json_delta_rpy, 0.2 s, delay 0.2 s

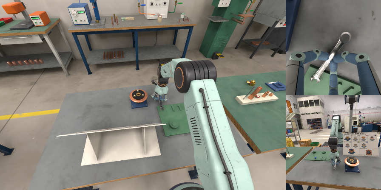R 609 -43 874, 0 0 -100, -2 -100 0, 8, tips 0 -19 133, 7 5 132, -7 4 133. Base. Camera 49 195 1551, 67 -13 -73, -18 -98 0

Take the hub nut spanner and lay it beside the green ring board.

{"arm": {"grip": 0.00}}
